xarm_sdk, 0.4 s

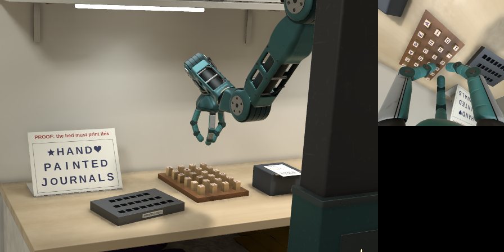R 555 7 181, 6 3 -100, -21 98 2, 25, tips 0 -21 153, 18 10 153, -18 10 152. Base. Camera -1148 892 649, 88 -42 -22, -42 -90 5
arm.set_servo_cartesian([555.1, 6.6, 180.7, 179.1, 3.8, -168.2])
arm.set_gripper_position(142)
arm.move_thumb(0.0, -21.0, 152.8)
arm.move_index(17.7, 10.2, 152.7)
arm.move_middle(-17.8, 10.3, 152.3)
base.move(0.0, 0.0, 0.0)

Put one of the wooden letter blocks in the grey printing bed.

arm.set_servo_cartesian([559.6, -43.6, 98.3, 179.8, 0.2, -175.3])
arm.set_gripper_position(145)
arm.move_thumb(0.0, -21.1, 152.8)
arm.move_index(18.2, 10.0, 152.8)
arm.move_middle(-18.2, 10.1, 152.4)
